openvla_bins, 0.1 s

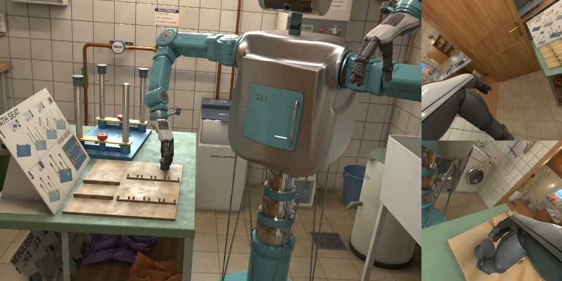R -162 64 1490, -7 94 33, 33 33 -88, 52, tips 15 13 125, 21 80 126, 4 80 125. L 348 -136 889, -8 94 32, 81 -13 57, 96, tips 15 12 123, 21 -106 124, 4 -106 125. Base. Camera 610, 8 -94 -33

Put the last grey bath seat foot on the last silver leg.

128 128 128 128 128 128 116 128 130 128 128 126 128 128 126 128 128 128 128 128 128 128 255 128 128 128 128 128 128 128 128 128 128 128 128
